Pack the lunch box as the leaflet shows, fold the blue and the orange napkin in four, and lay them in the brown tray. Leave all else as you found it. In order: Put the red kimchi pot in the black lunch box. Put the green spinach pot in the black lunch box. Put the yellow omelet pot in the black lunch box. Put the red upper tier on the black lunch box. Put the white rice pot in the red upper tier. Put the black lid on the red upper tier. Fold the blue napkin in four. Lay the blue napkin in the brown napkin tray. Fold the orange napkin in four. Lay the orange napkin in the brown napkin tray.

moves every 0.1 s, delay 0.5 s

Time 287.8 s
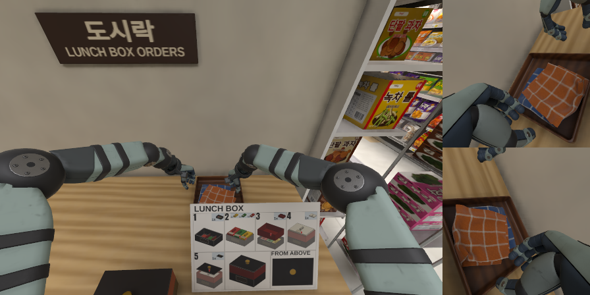C534 R518629363506599484465517592034t513516604i518563606m504563605r490564602e564551293 L468624365508599486459491409029t512481604i518439605m503439605r489439602e420543291

R521467483508500503500 L489473479507498502500
R520469483507500503500e529494476 L490474480507498501500
R516475486506500503500 L492478484506498501500
R511482490505500502500 L495484489504499501500
R506490495 L497492494502499500500
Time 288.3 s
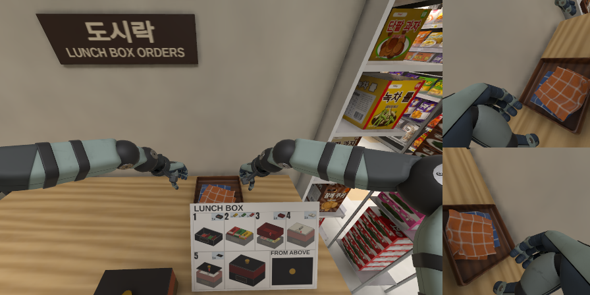C534 R529612355500600501465499594040t513513604i518565606m504566605r490566602e583541280 L462609356507600502464504407040t512487604i518434605m503434605r489434602e409534278

R502497498
L499500500500500500500
hold
hold
hold
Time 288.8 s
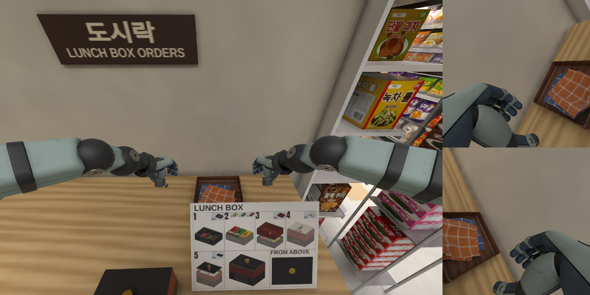C534 R537598349495599513465486593040t513513604i518565606m504566605r490566602e594538271 L457598349505599513466514407040t512487604i518434605m503434605r489434602e403531268

R501499498 L501499498
R502499498
L501499499
hold
hold
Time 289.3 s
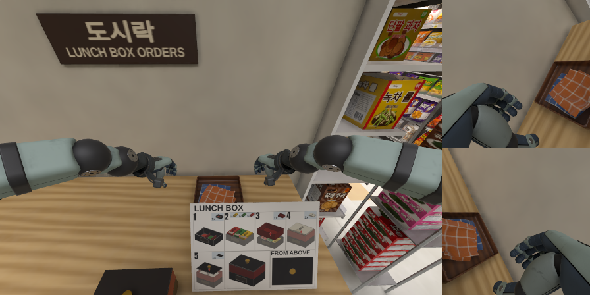C534 R537598348495599513465486593040t513513604i518565606m504566605r490566602e594538270 L457598348505599513467514407040t512487604i518434605m503434605r489434602e403531267

hold
hold
hold
hold
hold
